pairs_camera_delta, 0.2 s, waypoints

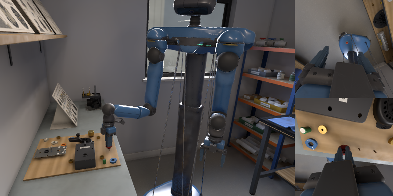R -235 280 1170, -6 96 29, -62 -26 74, 12. L 335 330 1004, -4 95 30, -89 -17 42, 94. Base. Camera 1541, 4 -95 -30

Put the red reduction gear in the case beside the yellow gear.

R: position x=+0 y=-40 z=-14 rotation rx=+0.1 ry=+0.6 rz=-0.1 grip=-11 | L: position x=+0 y=+0 z=+0 rotation rx=+0.2 ry=+0.2 rz=+0.1 | base forward=+0 left=+0 turn_left=+0.0
